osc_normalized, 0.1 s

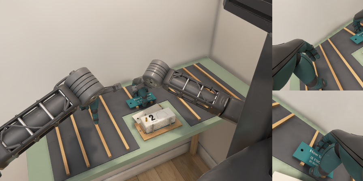R 658 -7 840, 2 0 -100, 99 12 2, 47, tips 15 15 125, 24 76 126, 6 76 126, -10 41 66. L 536 198 947, 2 0 -100, -99 -12 -2, 61, tips 15 -8 124, 24 -84 125, 7 -85 125, -10 -40 66. Base. Camera -22 193 1469, 75 -20 -63, -31 -95 -6

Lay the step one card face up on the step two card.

[0.000, 0.000, 0.000, 0.000, 0.000, 0.000, 0.32, 0.000, 0.000, 0.000, 0.000, 0.000, 0.000, 0.000, 0.000, 0.000, 0.000, 0.000, -0.016, 0.000, 0.000, 0.000, 0.000, 0.000, 0.000, -0.28, 0.000, 0.000, 0.000, 0.000, 0.000, 0.000, 0.000, 0.000, 0.000, 0.000, 0.000, 0.000, 0.000, 0.000, 0.000]
